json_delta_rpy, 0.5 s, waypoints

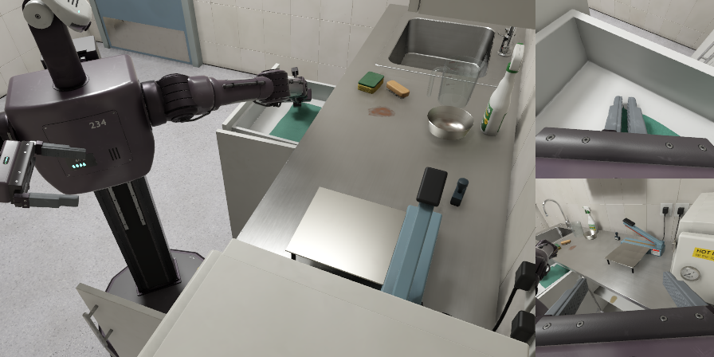R 372 -3 1272, 13 93 -33, 99 -16 -5, 110. L -387 740 783, -70 26 -67, 34 94 0, 8. Camera 1027 155 1788, -69 22 -69, 34 94 -4

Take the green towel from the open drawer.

{"right": {"position": {"x": -1.0, "y": 1.5, "z": 0.3}, "rotation": {"roll": 0.0, "pitch": -0.1, "yaw": 0.0}}, "left": {"position": {"x": 21.0, "y": 5.0, "z": 14.2}, "rotation": {"roll": 1.2, "pitch": -3.1, "yaw": -7.0}, "grip": 0.00}}
